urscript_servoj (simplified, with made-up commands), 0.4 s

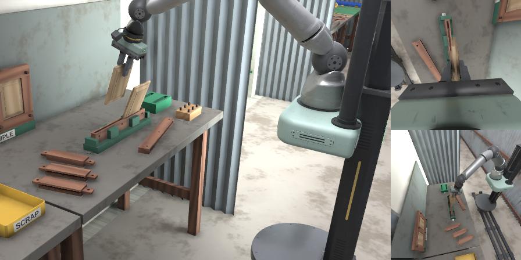R joints -29 44 -4 72 -7 47 121, 673 284 268, 32 0 -95, 95 -1 32, 17. Torso joints 479. Base. Camera -182 1504 690, 39 -83 -39, -89 -44 6
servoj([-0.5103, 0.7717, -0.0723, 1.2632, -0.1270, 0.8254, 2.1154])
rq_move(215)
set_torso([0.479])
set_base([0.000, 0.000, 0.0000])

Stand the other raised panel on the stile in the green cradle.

servoj([-0.5573, 0.8927, -0.0859, 1.2402, -0.1230, 0.7397, 2.1688])
rq_move(255)
